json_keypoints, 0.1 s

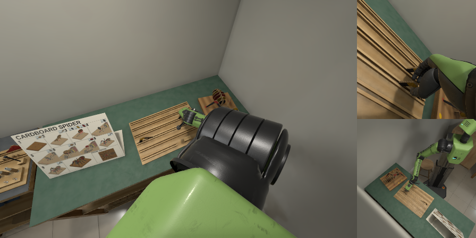R 353 -462 69, -9 -20 -98, 89 -45 0, 20, tips 14 29 125, 24 64 125, 6 64 125, -10 41 66. Base. Head -52 58. Camera 93 -55 849, 33 -42 -85, -79 -62 0
{"arm": {"points": [364.5, -438.7, 186.2, 335.3, -453.3, 69.0, 371.3, -471.3, 69.2], "thumb": [14.3, 29.0, 124.7], "index": [24.0, 64.3, 125.0], "middle": [6.2, 64.2, 125.0], "ring": [-9.9, 40.6, 65.8]}, "base": [0.0, 0.0, 0.000], "head": [-0.907, 1.011]}

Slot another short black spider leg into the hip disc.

{"arm": {"points": [365.4, -438.7, 180.7, 335.8, -452.6, 63.5, 371.5, -470.5, 63.4], "thumb": [14.3, 28.8, 124.7], "index": [24.0, 63.6, 125.0], "middle": [6.1, 64.2, 125.0], "ring": [-9.9, 40.6, 65.9]}, "head": [-0.906, 1.012]}
